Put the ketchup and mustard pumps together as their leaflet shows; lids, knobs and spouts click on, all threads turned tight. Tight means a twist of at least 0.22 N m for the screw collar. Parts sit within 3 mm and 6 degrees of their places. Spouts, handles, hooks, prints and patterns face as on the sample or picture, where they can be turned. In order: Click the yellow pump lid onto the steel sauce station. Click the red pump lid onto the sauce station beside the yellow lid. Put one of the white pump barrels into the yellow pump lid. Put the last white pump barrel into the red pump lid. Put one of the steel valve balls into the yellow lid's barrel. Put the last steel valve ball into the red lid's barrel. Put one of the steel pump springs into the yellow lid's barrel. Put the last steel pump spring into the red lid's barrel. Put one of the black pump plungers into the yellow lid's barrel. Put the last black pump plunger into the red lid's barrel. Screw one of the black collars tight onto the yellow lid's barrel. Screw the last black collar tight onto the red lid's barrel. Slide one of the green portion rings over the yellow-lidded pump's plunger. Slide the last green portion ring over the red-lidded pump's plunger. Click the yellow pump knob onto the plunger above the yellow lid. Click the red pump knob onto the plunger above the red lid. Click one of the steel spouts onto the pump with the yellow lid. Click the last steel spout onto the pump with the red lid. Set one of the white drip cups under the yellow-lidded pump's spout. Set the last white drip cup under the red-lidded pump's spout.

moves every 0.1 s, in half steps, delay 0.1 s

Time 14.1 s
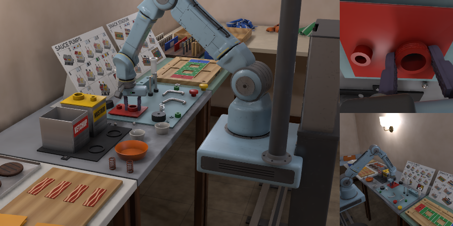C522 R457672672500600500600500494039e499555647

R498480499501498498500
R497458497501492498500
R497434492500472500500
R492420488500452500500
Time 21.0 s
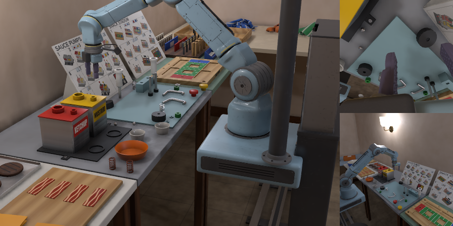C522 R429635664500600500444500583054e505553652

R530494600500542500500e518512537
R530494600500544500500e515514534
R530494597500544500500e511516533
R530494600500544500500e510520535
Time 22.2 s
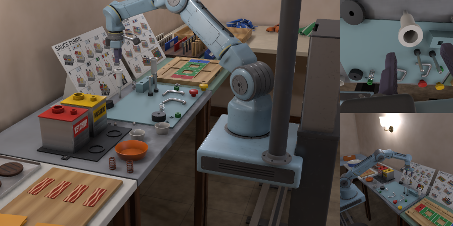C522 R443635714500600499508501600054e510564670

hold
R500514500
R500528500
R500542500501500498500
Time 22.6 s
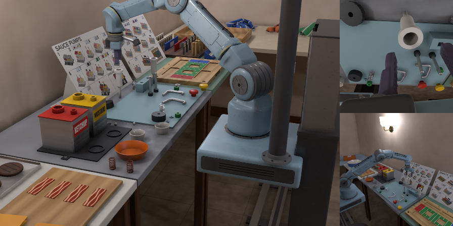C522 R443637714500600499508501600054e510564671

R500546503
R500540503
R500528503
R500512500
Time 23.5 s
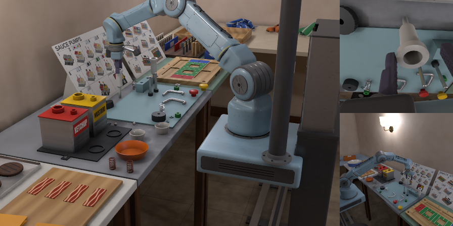C522 R443647714500600500508500600054e508568672

R500500500500500500460
R500500500500500500490
R500500500500500500490
R500496500500500500490
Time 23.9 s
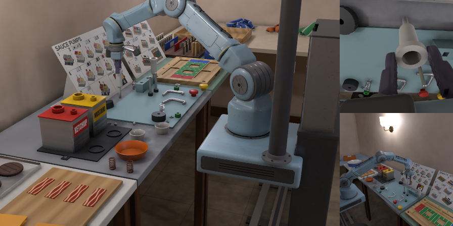C522 R443647714500600500508500600038e508568672

R498484496
R496470486
R489460461
R478458436
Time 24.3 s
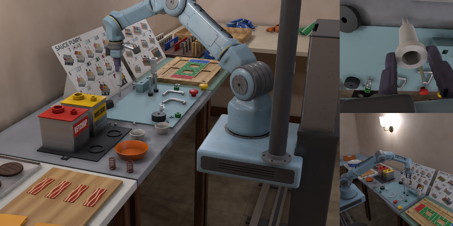C522 R443645714500600500508500600037e509566671

R473458418
R471458408
R471458408e496466456
R469458407
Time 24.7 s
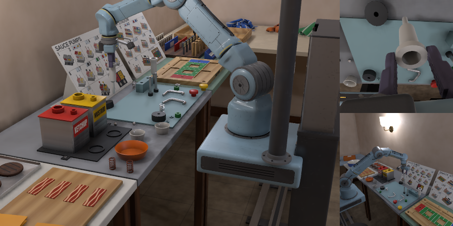C522 R438635697500600500508500600037e508557662

R471458408
R469458407
R471460408
R471458408
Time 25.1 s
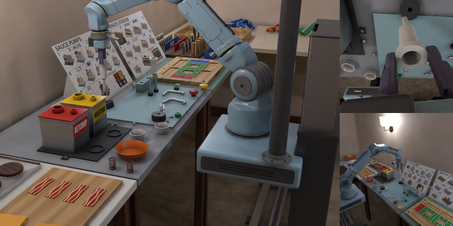C522 R431625676500600500508500600037e506551652

R469458407
R469458404
R471460406
R471458408500502500500
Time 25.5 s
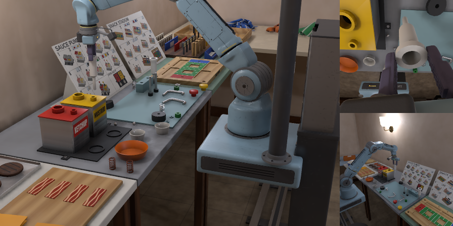C522 R425616656500600500508500600037e504547641

R470458410
R470460413
R478472428
R483486446
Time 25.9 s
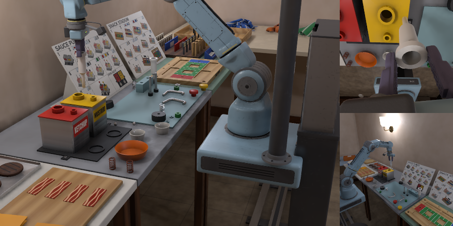C522 R419607636500600500509500600037e500547631

R491504471
R496516489
R498514499
hold
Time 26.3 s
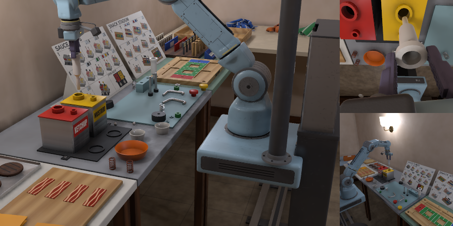C522 R417607629501600500509500600037e498547627

hold
R502500501
R502502501
R499516502e498504511
R497530500
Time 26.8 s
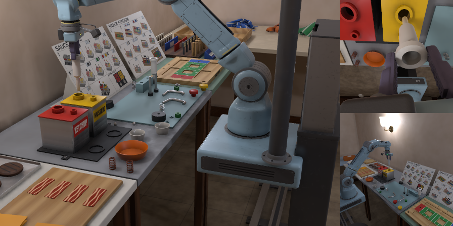C522 R416608629500600500509500600037e498547627

R499548502
R498558499
R500564500
R499562502
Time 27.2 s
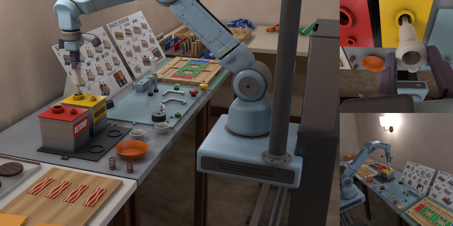C522 R416617629501600500509500600037e496549629

R500562500
R499564502
R499562502
R500558500
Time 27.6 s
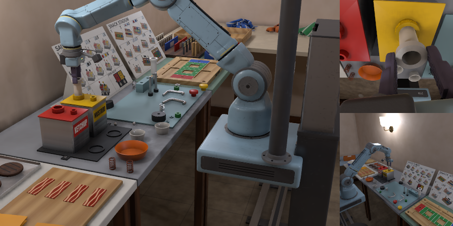C522 R416631629501600500509500600037e493553631

R500546500
R500532500
R500516500
hold
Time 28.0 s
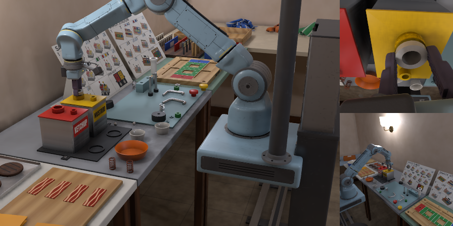C522 R416641629500600500509500600037e491556632

hold
R500500500500500500511
hold
hold
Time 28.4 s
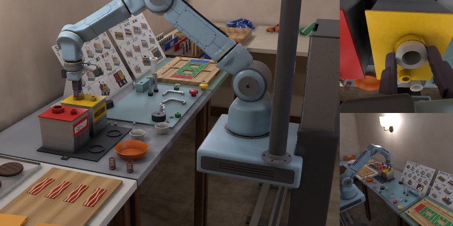C522 R416642629500600500509500600037e491557632

hold
R500492500
R503478500
R509472514500500500506
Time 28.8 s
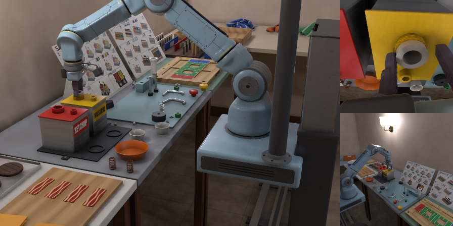C522 R416641629500600500509500600048e491556632

R524478539502500501500
R536488568500502503500
R544490586500504506500
R549492596502506507500
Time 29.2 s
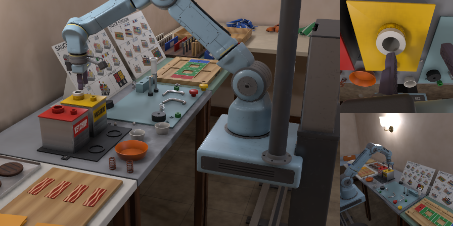C522 R421637637499600500510500600054e496552635

R552494598502506507500e550478549
R552494598502506507500
R551494597502506507500
R551492594502506507500
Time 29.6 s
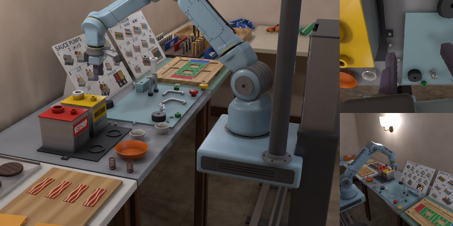C522 R431635658494600502514499599054e507547646

R551494597500506506500
R551494600502506507500
R549494599502506507500
R551494597502506507500
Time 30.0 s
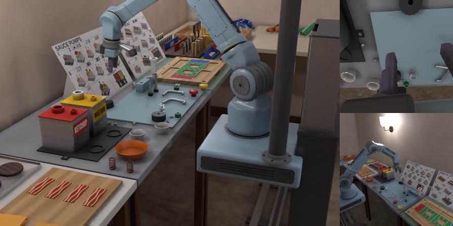C522 R442634679489599503519499598054e517544654

R551494600502506507500
R552494598502506507500e546508545
R551494597502506507500
R551494600501506508500
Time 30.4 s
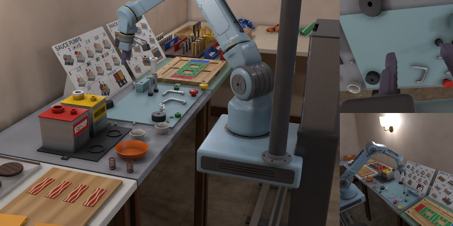C522 R453632701484599505523499597054e526545662

R549492599501506508500
R551494597502506507500
R551494597502506507500
R552492598502506507500
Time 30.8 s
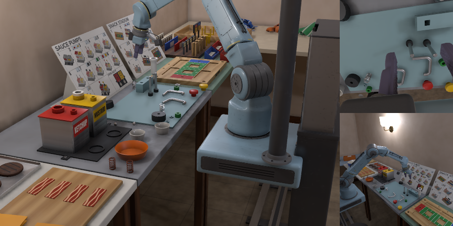C522 R464631722478597507527500596054e534548672

R551492597502506507500
R549494596502506507500
R548494594502506507500
R541502584500506506500
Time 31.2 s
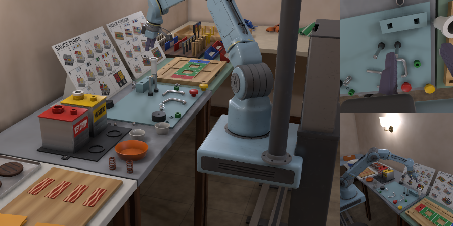C522 R475629744473596509531500595054e540555681

R529514565502504504500
R513526543
R502532523
R498528509
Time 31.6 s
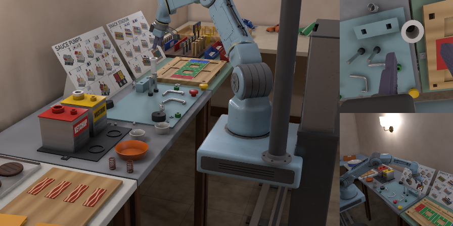C522 R481632758471595510534500594054e543563688

R497514503
hold
hold
hold
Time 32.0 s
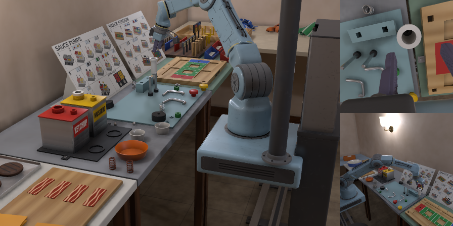C522 R481636759471595510534500594054e542566690

R494512500
R490526502
R486540504
R488544505
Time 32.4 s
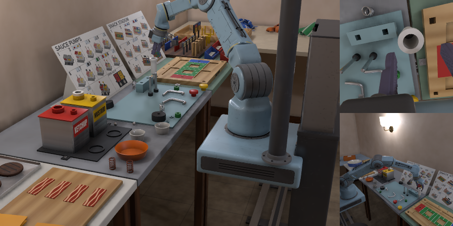C522 R479639760471595510534500594054e541567690

R490536505
R493524505
R497510503
R499504502
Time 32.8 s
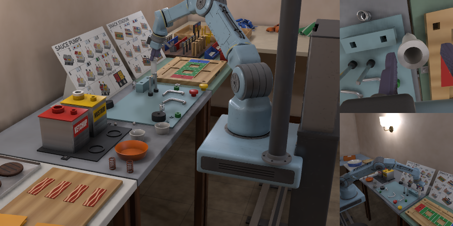C522 R477646760471595510534500594054e539572692

hold
R500500500500500500460
R500498500500500500460
R500498500500500500460
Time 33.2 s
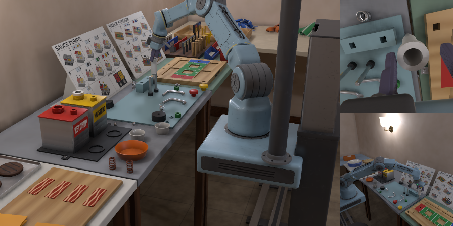C522 R477646761471595510534500594051e539572693

R500500500500500500460
R500500500500500500490
R500500500500500500490
R500498500500500500490
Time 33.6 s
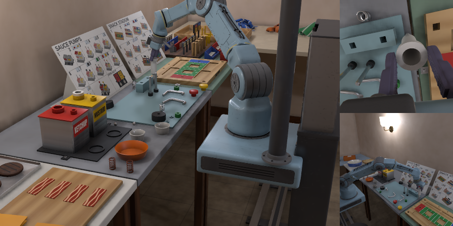C522 R477646761471595510534500594038e539572692

R498480499
R500460497e505486494
R497442492e505476488
R493434486e502470483
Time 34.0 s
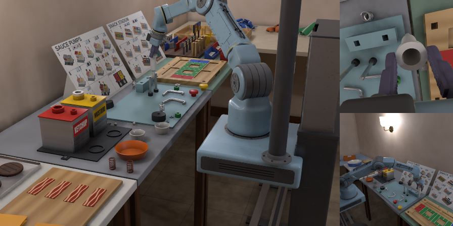C522 R477641760471595511534500594038e539571692

R487430475
R485434466
R481442457
R478452449
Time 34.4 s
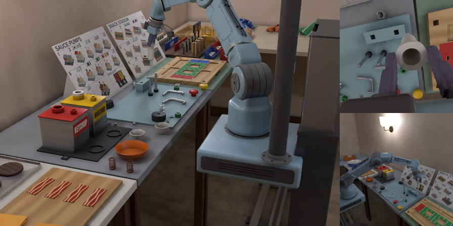C522 R474626754471595511534500594038e539563687

R473460442
R469464436
R465472427
R463478420
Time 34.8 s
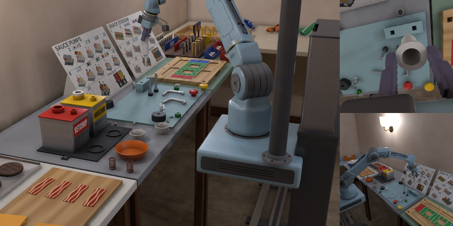C522 R468618741471595511534500594038e538553678

R458482408
R456486404
R452486400
R453488401
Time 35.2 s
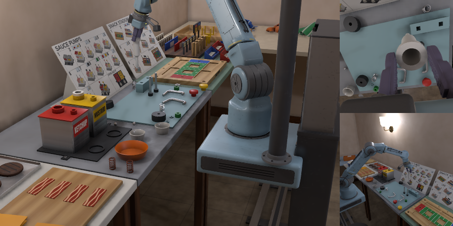C522 R459614721471595511534500594038e536544667

R453488401
R455488400
R452488400e483480456
R452488400e483484459
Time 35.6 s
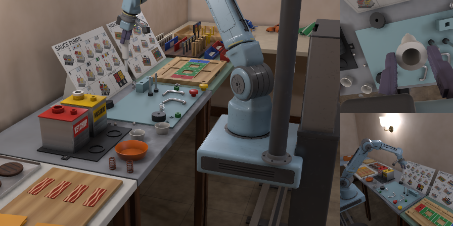C522 R450611700471595510534500594038e532537656

R453488401
R455488400
R453486398
R455488403
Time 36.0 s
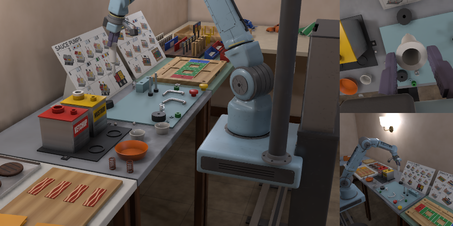C522 R441609680471595510534500594038e528534646

R453488401
R453488401
R453486401
R453488401
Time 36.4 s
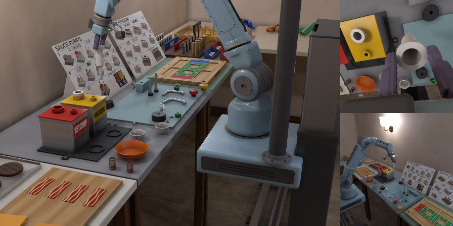C522 R430606656471595510534500594038e522533637

R453488401
R452488400
R453488401
R455488403
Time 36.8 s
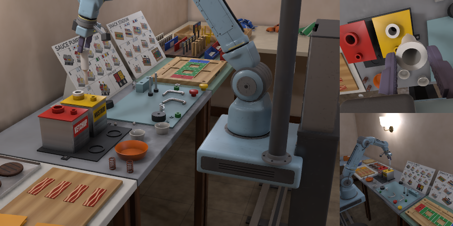C522 R420603634471595510534500594038e515535628

R455488400e459520465
R453488398
R454490404499502502500
R457494409
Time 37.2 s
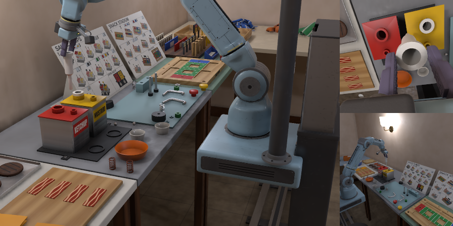C522 R410601613471595510534500594038e506539620

R465508427
R475524449
R487532475
R497532492
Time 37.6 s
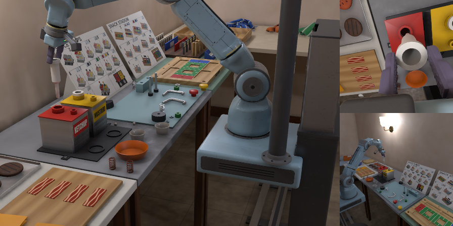C522 R403604598471595510535501594038e498545611

R500522500
hold
hold
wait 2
R501514498
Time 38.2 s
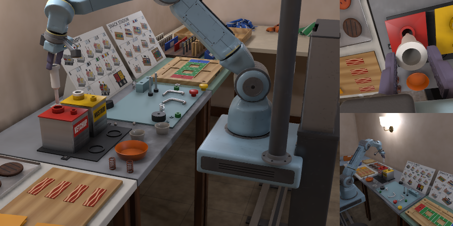C522 R403607598471595510535501594038e497546611

R501532498
R498548499
R500556500
R500562500
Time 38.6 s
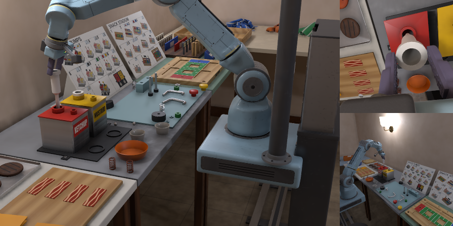C522 R403613598471595510535501594038e496546611

R500562500
R500562500
R500562500
R498560499e482520506
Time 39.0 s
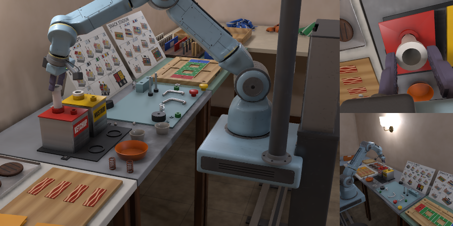C522 R403627598471595510535501594038e493550611

R500556500
R499546502
R500532500
R500516500
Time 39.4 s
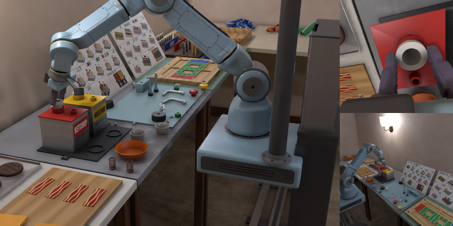C522 R403639598471595510535501594038e489554612

hold
hold
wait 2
R500500500500500500510
hold
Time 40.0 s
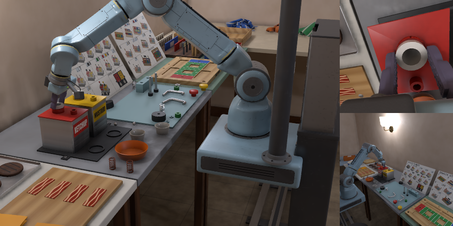C522 R403641598471595510535501594038e489554612

hold
hold
R503492497
R507480495
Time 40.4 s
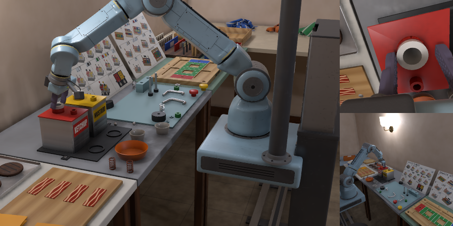C522 R403641598471595510535501594048e489554612

R517476504500494500500
R531482522501484498500
R546492545501470498500
R560500562500454500500
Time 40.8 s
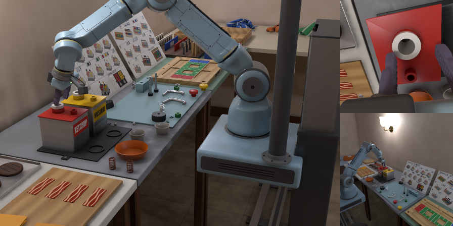C522 R407637600471595509530500596048e492550614

R569504573500446500500
R570506574500444500500
R572506573501440498473e557488602
R570508574501442498500e559498606
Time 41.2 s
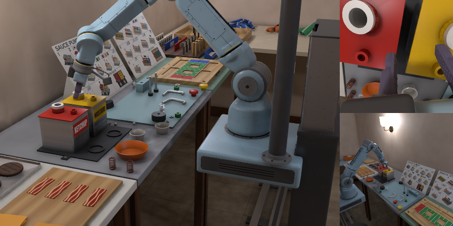C522 R421637614469595498492500600048e504544631

R570512574500442500500
R569516570498444499500
R561520564498448499500
R553526554501454498500
